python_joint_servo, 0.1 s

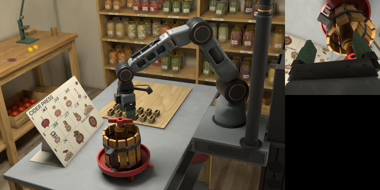R joints -35 24 96 0 59 -9, 448 270 249, 1 1 -100, -70 72 0, 89. Torso joints 591. Base. Camera -178 1420 971, 39 -81 -44, -91 -41 -5
arm.servo_j([-0.609, 0.424, 1.675, -0.003, 1.030, -0.159])
arm.gripper.move(0.089)
torso.move(0.591)
base.move(0.000, 0.000, 0.000)

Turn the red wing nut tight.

arm.servo_j([-0.673, 0.524, 1.521, 0.000, 1.093, -0.210])
arm.gripper.move(0.090)
